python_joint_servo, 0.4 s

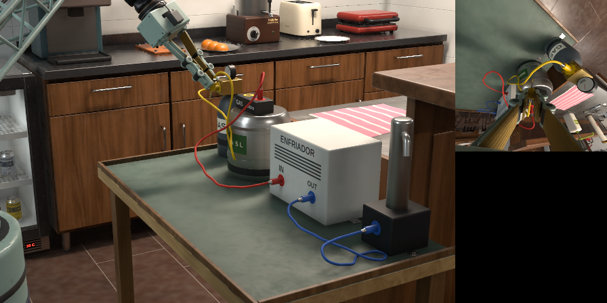R joints -54 65 45 -41 81 -49, 813 704 274, 46 -47 -75, 85 46 24, 14. Torso joints 160. Camera -10 -1033 651, 43 85 -30, 89 -46 -1
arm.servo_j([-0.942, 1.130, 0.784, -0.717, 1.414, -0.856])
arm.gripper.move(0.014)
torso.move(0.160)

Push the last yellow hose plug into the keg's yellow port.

arm.servo_j([-0.943, 1.148, 0.833, -1.044, 1.443, -1.108])
arm.gripper.move(0.000)
